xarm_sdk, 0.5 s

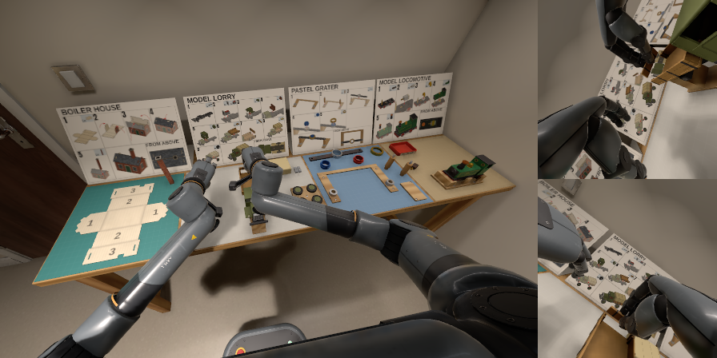R 633 -17 128, 45 9 -89, 89 9 45, 0, tips 17 40 123, 24 55 125, 6 55 124, -13 42 57. L 620 141 109, 57 29 -77, -79 44 -42, 73, tips 17 -2 123, 28 -92 125, 6 -92 125, -13 -40 67. Base. Camera 128 -12 609, 67 -11 -74, -16 -99 0
right.set_servo_cartesian([633.1, -16.7, 127.9, 152.9, -2.5, 96.8])
right.set_gripper_position(0)
right.move_thumb(16.6, 40.3, 123.2)
right.move_index(24.2, 55.4, 125.0)
right.move_middle(5.6, 55.1, 124.2)
right.move_ring(-13.5, 42.1, 57.0)
left.set_servo_cartesian([619.7, 141.1, 109.3, -151.4, 28.7, -104.2])
left.set_gripper_position(650)
left.move_thumb(17.1, -1.6, 123.4)
left.move_index(27.7, -91.6, 124.7)
left.move_middle(5.6, -91.5, 124.6)
left.move_ring(-13.1, -40.0, 66.6)
base.move(0.0, 0.0, 0.0)

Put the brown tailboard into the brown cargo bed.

right.set_servo_cartesian([638.4, -17.3, 122.8, 153.5, -4.1, 94.2])
right.move_thumb(19.4, 58.7, 115.6)
right.move_index(23.2, 43.9, 120.4)
right.move_middle(5.6, 46.5, 120.1)
right.move_ring(-13.4, 42.6, 56.4)
left.set_servo_cartesian([619.7, 141.0, 109.3, -151.4, 28.7, -104.2])
left.set_gripper_position(651)
left.move_thumb(16.6, -0.8, 123.5)
left.move_index(27.9, -91.7, 124.7)
left.move_middle(5.6, -91.3, 124.5)
left.move_ring(-13.1, -40.0, 66.8)
